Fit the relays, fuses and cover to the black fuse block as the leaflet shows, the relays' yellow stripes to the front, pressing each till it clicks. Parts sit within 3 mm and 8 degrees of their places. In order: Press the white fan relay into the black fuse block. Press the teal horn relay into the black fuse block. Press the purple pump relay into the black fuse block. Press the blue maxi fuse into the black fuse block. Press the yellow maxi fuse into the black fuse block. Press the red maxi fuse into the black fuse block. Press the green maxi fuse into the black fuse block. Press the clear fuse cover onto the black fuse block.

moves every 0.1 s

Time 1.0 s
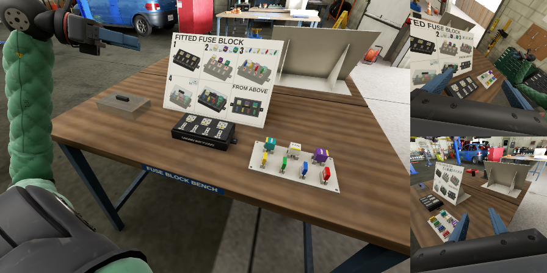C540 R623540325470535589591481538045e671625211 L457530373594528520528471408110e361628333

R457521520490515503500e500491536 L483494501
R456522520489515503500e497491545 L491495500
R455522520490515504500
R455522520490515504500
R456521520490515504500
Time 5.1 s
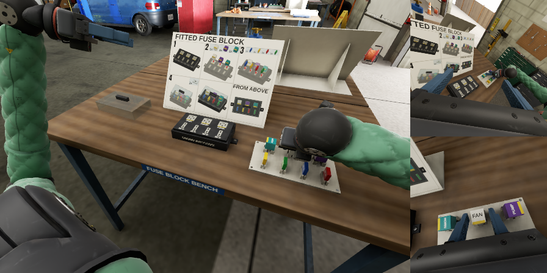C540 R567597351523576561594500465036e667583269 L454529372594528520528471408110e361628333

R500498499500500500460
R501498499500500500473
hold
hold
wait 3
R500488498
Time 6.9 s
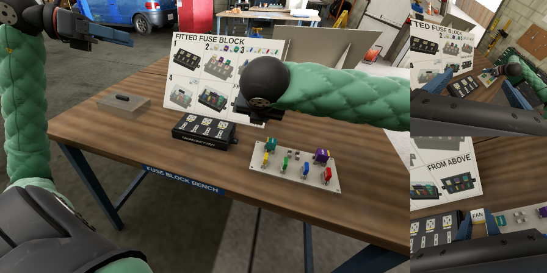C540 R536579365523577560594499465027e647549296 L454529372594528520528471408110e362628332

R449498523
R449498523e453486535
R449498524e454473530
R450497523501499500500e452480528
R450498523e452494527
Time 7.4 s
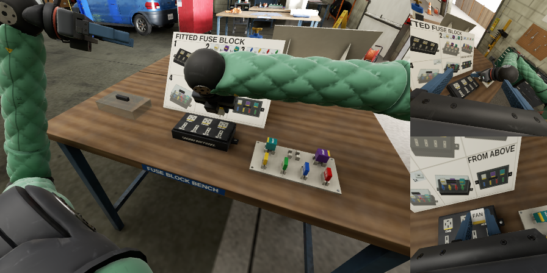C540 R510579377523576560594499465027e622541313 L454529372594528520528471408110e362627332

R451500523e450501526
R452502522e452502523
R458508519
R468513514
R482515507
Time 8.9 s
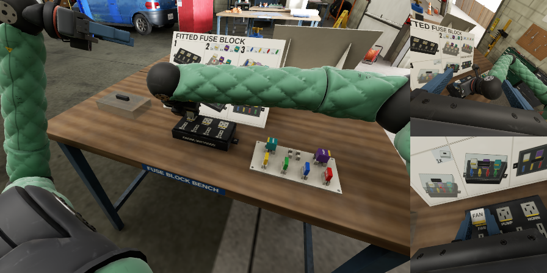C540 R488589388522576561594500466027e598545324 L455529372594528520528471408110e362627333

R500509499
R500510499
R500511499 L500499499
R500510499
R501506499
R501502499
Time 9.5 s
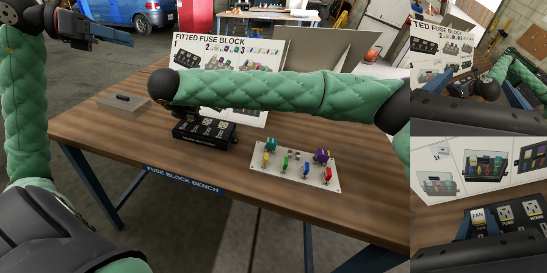C540 R488591388523575562594500466027e598547325 L455529372594528520528471408110e362627333

R501497499
R500496499
hold
hold
hold
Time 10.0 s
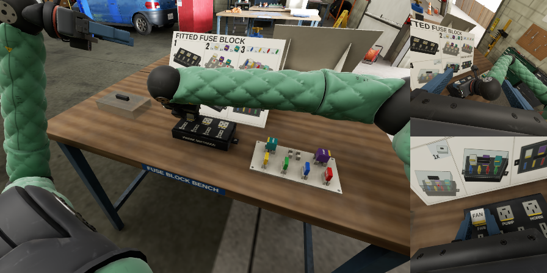C540 R488591388523577560594499466027e598546324 L455529372594528520528471408110e362627332

R500496498501500500518
hold
hold
R501498499
hold
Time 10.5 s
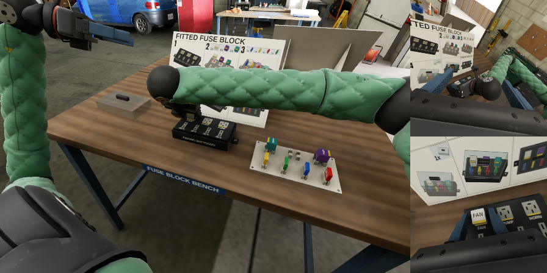C540 R488591388523576561594500466045e598546324 L455529372594528520528471408110e362627332

hold
hold
R500484498
R501470498
R506466495
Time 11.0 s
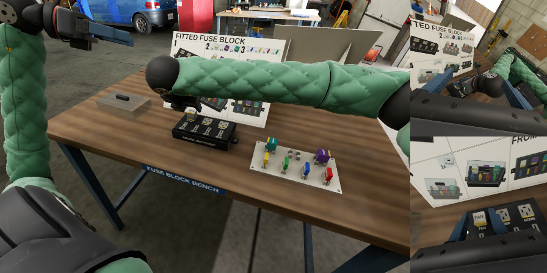C540 R489583387523576561594500466045e598543324 L455529372594528520528471408110e362627332

R513473492499500501500
R524481487
R533488482
R541495477499500500500
R545498475
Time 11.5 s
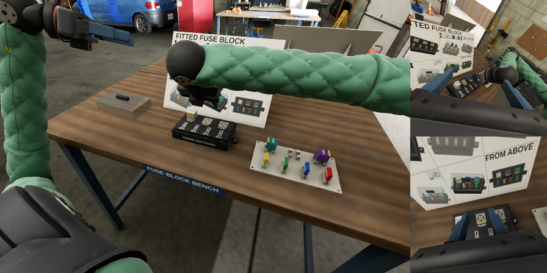C540 R504577380522577560594500466045e612540318 L455529372594528520528471408110e362627333

R546499475498500500500
R546498474
R545499474
R545499475499501501500e541505472
R547500475498501501500e541504469
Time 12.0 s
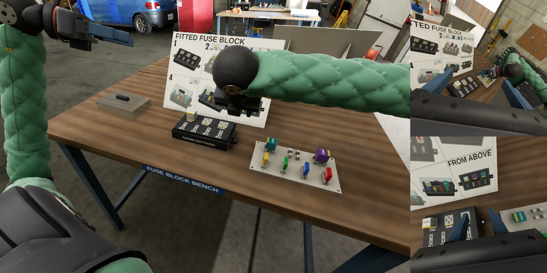C540 R528577367521578558594500466045e635542304 L454529372594528520528471408110e362627332

R546500475e541505467
R546506474498500500500e540509465
R542511476
R534519481
R521523487499500500500
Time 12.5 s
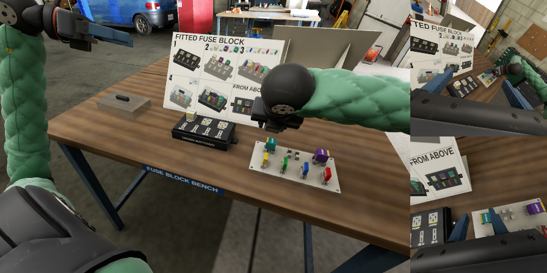C540 R548583357521580557594500466045e655546287 L454529372594528520528471408110e361628333

R510520493
R504514497
R501506499
hold
hold
hold
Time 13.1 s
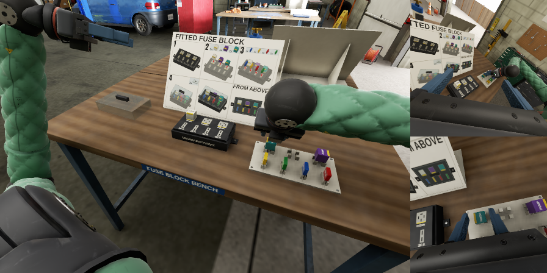C540 R550589356521580556594500466045e657551285 L454529372594528520528471408110e361628332

R501504499
R501510499
R501515499
R500516499
R500513499
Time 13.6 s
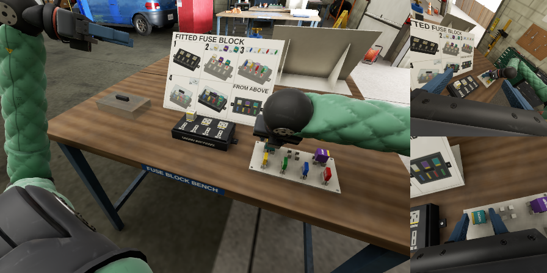C540 R550595356521580556594500466045e658555285 L454529372594528520528471408110e361628332

R500508499
R500503499
hold
hold
R501498498500500500460
R501498498500500500460
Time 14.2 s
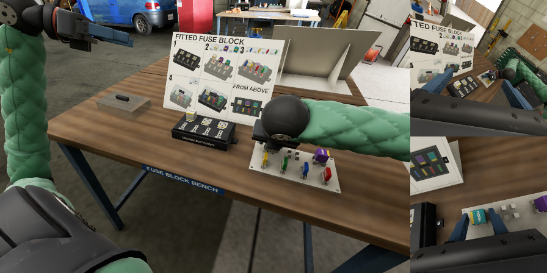C540 R550597356521580556594500466045e658556285 L454529372594528520528471408110e361628332

R500498499500500500460
R500499499500500500460e500500501
R500499499500500500473e500500501
Re499500501
hold
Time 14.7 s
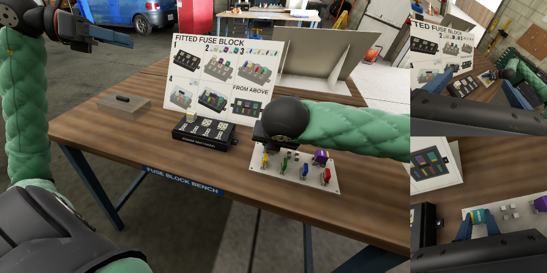C540 R550597356521580556594500466026e658556285 L454530372594528520528471408110e362628332

hold
hold
hold
hold
R500488499
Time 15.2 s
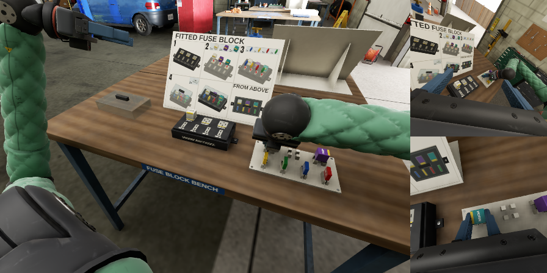C540 R550596356521580556594500466026e658555285 L454529372594528520528471408110e361627333

R500478499500499500500
R498473500500493500500
R496477501500487500500
R493479503500484501500
R490481505501482501500e505494493
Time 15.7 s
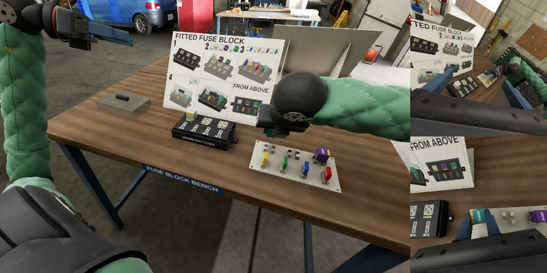C540 R548585358510581558599500484026e660550282 L454529372594528520528471408110e361627333

R487484507501481500500
R485487508500481500500
R483490509500481500500
R483492509500482500500
R483493509500482501500
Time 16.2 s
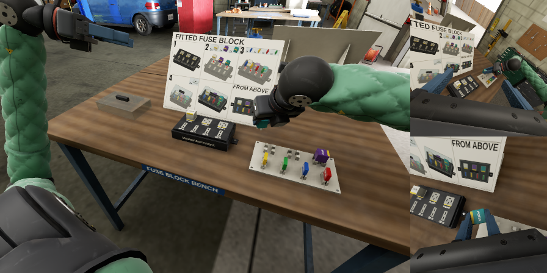C540 R540580363490581558599499517026e660549282 L454529372594528520528471408110e361628332

R483495510501481501500
R483496510501481500500
R482497509500481500500e495506507
R482497509500482501500e495506507
R482498509500482501500
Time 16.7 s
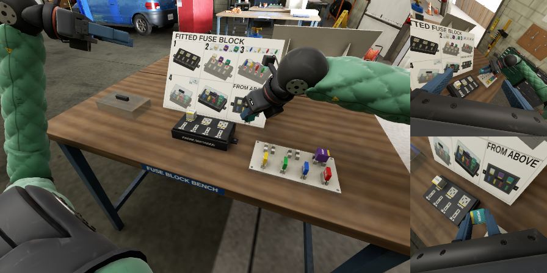C540 R530579368471580552587500549026e658551284 L454529372594528520528471408110e361627333

R482498509501481500500
R483499508501481500500
R483499508500481500500
R483499508500482500500
R483501508500482501500
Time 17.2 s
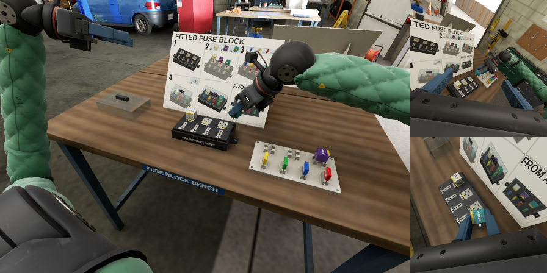C540 R521579373456580540566500575026e654555289 L454529372594528520528471408110e361627332

R484503508500482501500
R485504507500481500500
R485505506501482500500
R488508504500484500500
R493510503500487500500
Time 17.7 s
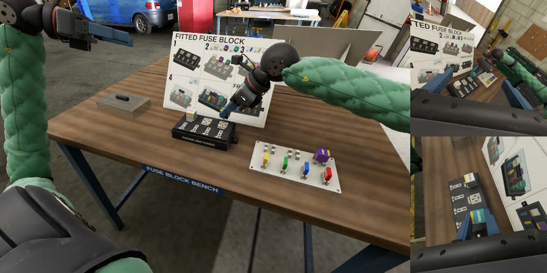C540 R514583377445580523540500592026e647562295 L454529372594528520528471408110e361627332

R496510501500492500500
R498510499500496500500
R500506498
hold
hold
hold
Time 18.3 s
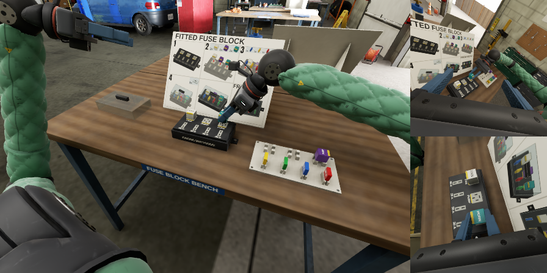C540 R513587377444580520534500594026e646566296 L454529372594528520528471408110e361627332

R500500499
R500501499
R500504499
R501506499
R501508499
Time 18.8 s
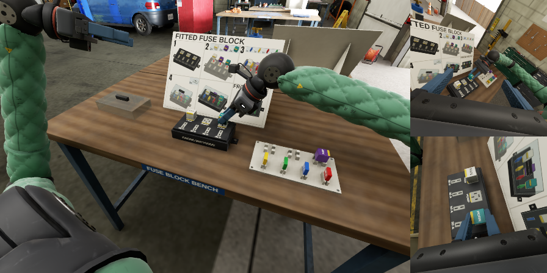C540 R513589377444580520534500594026e646567296 L454529372594528520528471408110e361627332

R500509499
R500510499
R500512499
R500511499e497505502
Re498500502
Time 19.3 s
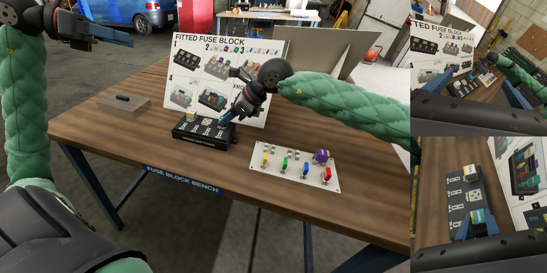C540 R513592377443580521534500594027e647569296 L454529372594528520528471408110e362628333

R500502499
R500497499
R500496499
hold
hold
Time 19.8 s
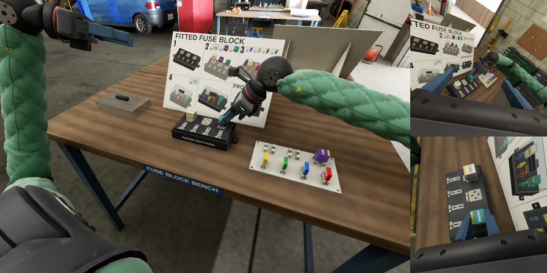C540 R513591377444580520534501594026e646567296 L454529372594528520528471408110e361627332

hold
R500496499501500500518
hold
hold
hold
hold
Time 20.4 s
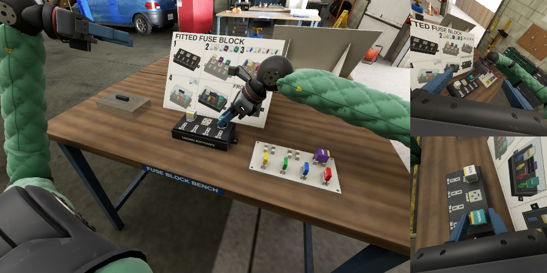C540 R513591377444580521534500594044e646567296 L454529372594528520528471408110e361628332

hold
hold
R500484498
R501470498
R507466495
R515472491
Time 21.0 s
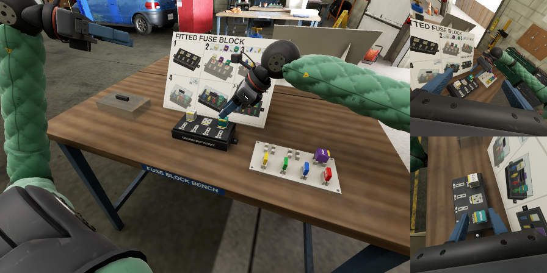C540 R515581376444580521534500594044e647562296 L454529372594528520528471408110e362627332

R527482485
R537488480
R545494476
R548497474
R550499473
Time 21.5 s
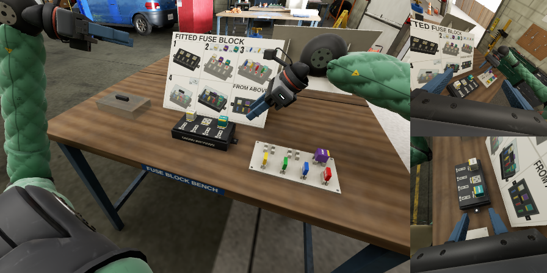C540 R533577367444580521535499594044e661562281 L454529372594528520528471408110e361628332

R550499473
R549499473e528506456
R550499473
R549499473
R549502473499500500500
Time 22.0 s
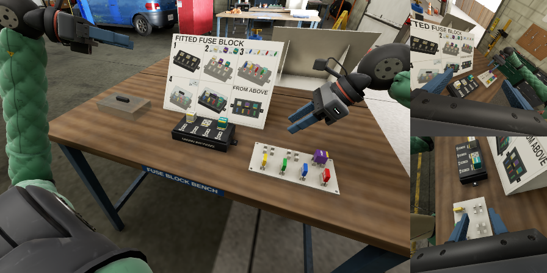C540 R561578353444580521534499594044e676567257 L454530372594528520528471408110e362629332

R549503474
R547510475
R536519480
R526524486e507512474
R514522492
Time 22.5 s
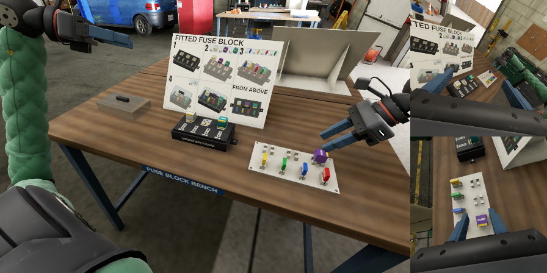C540 R580586344444580521535500594044e684571236 L453529373594528520528471408110e361628332

R505514497
R500507499
hold
R501499498
hold
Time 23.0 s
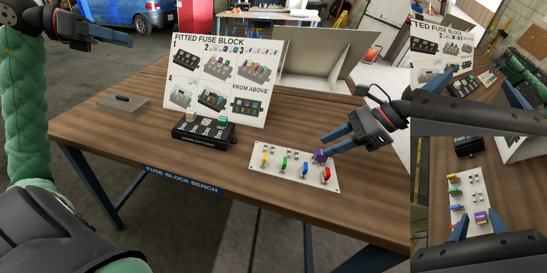C540 R581589343444580520535500594044e684573233 L453529373594528520528471408110e361628333

R500499498
R500504499
R500510500
R501515500
R501517499
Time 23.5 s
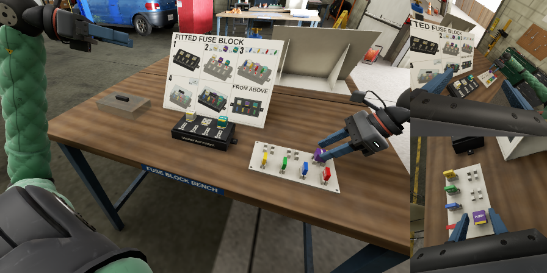C540 R581594344444580520534500594044e684575233 L454529373594528520528471408110e361628333

R501513499
R500508498
R500503498
hold
hold
R500498499500500500460
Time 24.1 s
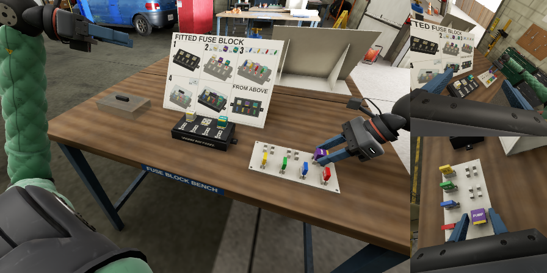C540 R581597344444580520535500594044e684577232 L453529373594528520528471408110e361628333

R500498499500500500460
R500499499500500500460
R500499499500500500472
hold
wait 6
R501488499
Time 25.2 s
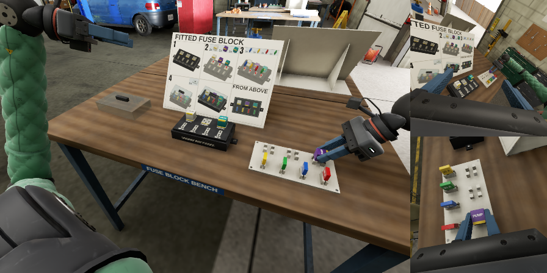C540 R581597344444580520535500594026e684577233 L454529373594528520528471408110e361628333

R500477499
R497470501501504500500e501484506
R492469503501510500500
R484471508500515500500
R475474513500517500500
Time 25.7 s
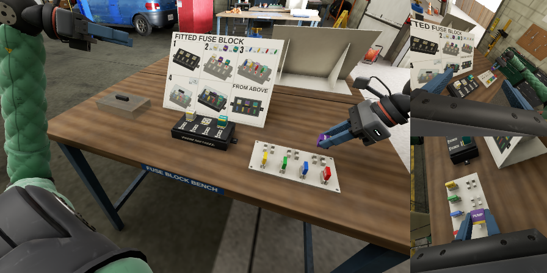C540 R577584346447580527546500589026e684569236 L453529373594528520528471408110e361628333

R468483517500518500500
R465490518501519500500
R464495518501519500500
R464496517501519500500
R464498517500520500500
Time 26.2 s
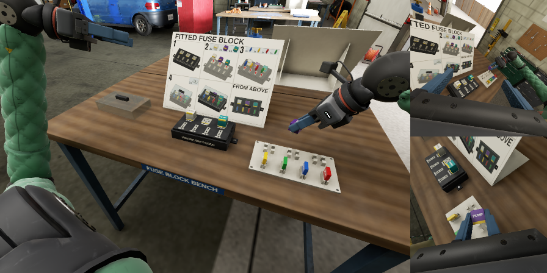C540 R562579354458580542570500571026e677561254 L454529372594528520528471408110e361628333

R463498517500520500500e478487546
R464498518501519500500e475487546
R464498518501519500500e470488548
R464498517501519500500e469489547
R464499516500519500500e463491549
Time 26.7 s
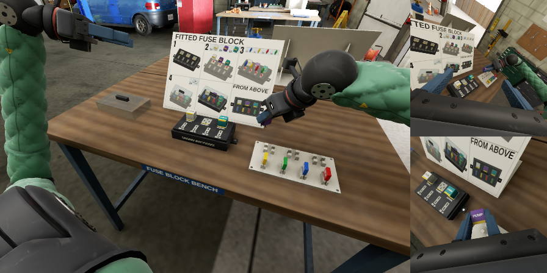C540 R543579364474580554590500543026e664554277 L454529372594528520528471408110e361628333

R464498517500520500500e460490549
R465498516501519500500e458491546
R464498516501519500500e455490545
R465498516500519500500e455491542
R465499516500519500500e450491541
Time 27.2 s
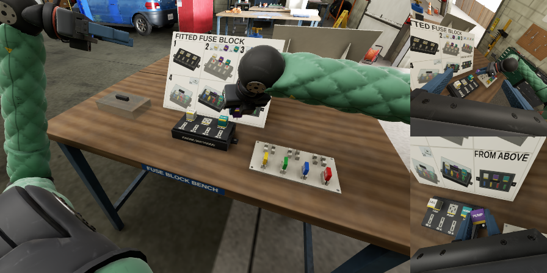C540 R522579374496581559600500506026e642548300 L454529372594528520528471408110e361627332

R465499515501519500500e449492538
R465500515501519500500
R467503514500518500500
R471510512500517500500
R479514509501514500500
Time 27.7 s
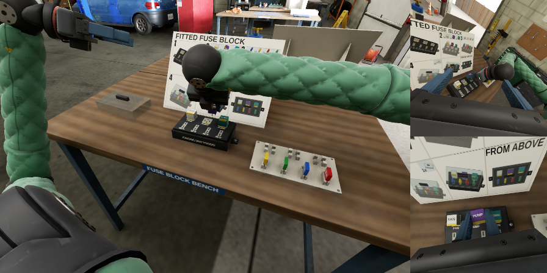C540 R505582381516581557596500473026e617545316 L454529372594528520528471408110e362627332

R489514504501509500500
R496512500
R500506498
hold
hold
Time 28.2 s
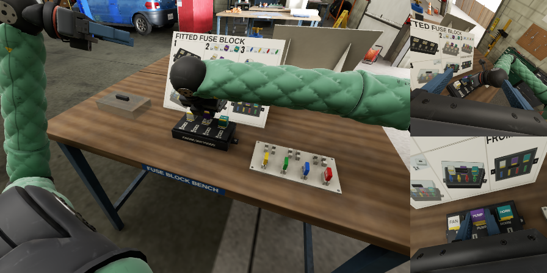C540 R502587383521580556594500466026e612547319 L455529372594528520528471408110e362627332

hold
R499500499
R500502498
R500504498
R500506498
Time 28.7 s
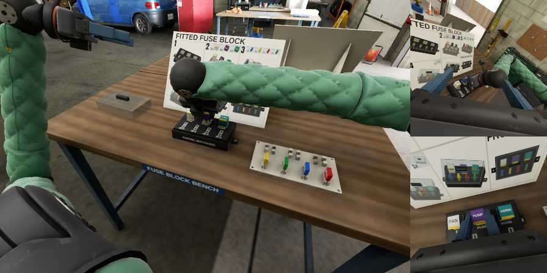C540 R502588383521580556594500466026e612548319 L454529372594528520528471408110e362627332

R500508499
R500509499
R500510499
R500511499
R500510499
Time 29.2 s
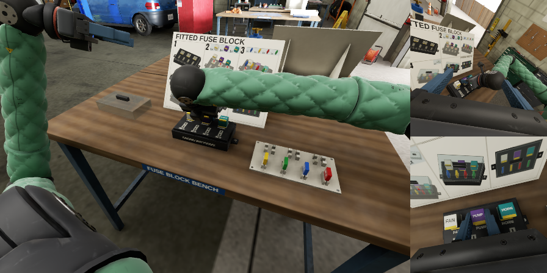C540 R502591383521579557594500466027e612550319 L454529372594528520528471408110e362627333

hold
R500502499
R500497499
R500496499
hold
